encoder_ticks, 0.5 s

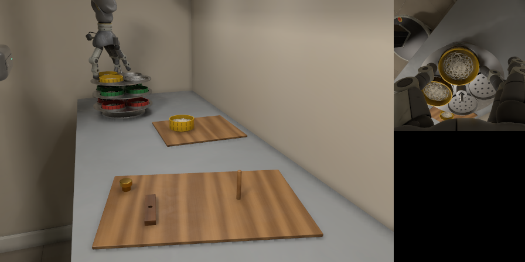R joints -17 48 35 91 -43 59 7, 499 418 187, -4 6 -100, 79 62 0, 102, tips 0 -65 176, 30 112 167, 0 61 178, -30 112 167. Torso joints 917. Base. Camera 277 -1125 434, 37 87 -33, 92 -39 -1
1851,2591,2445,3081,1558,2714,2128,102,0,-65,176,30,112,167,0,61,178,-30,112,167,917,0,0,2048

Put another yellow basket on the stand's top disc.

1906,2541,2449,3103,1569,2740,2158,105,0,-66,176,30,124,157,0,63,178,-30,124,157,917,0,0,2048
